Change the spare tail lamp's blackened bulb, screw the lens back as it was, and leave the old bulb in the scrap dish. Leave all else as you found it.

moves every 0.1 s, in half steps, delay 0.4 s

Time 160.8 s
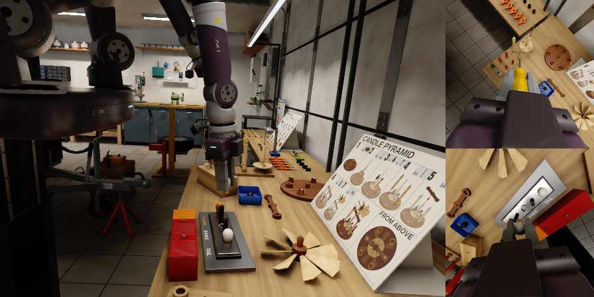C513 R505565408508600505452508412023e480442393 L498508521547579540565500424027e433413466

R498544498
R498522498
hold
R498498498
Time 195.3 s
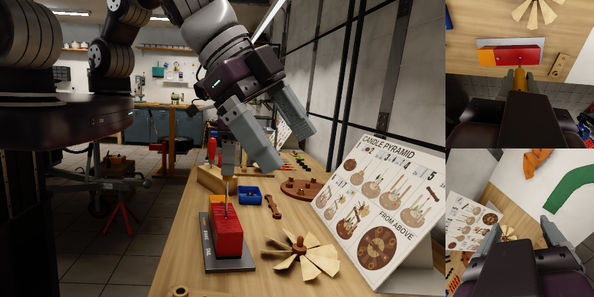C513 R524523332560579484440531426084e442429354 L506553399500600500514500401027e470441422

L498498500500418500500
L498498502500448500500
L498498502500476500500
L498498502500492500500
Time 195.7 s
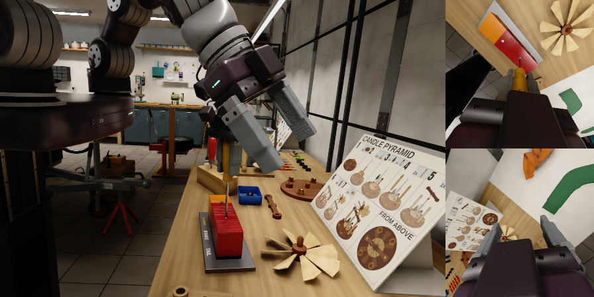C513 R524523332560579484440531426084e442429354 L506553399500600500583500444027e469441422

hold
hold
L498504502
L498508502500504500500
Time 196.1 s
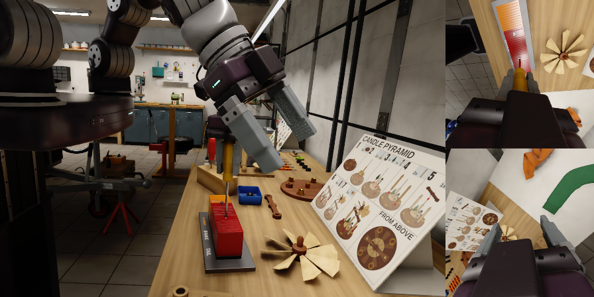C513 R524523332560579484440531426084e442429354 L506553399500600500596500474027e470441422

L498506502500520500500
L498504502500544500500
L498504502500574498500
L498504502500600498500
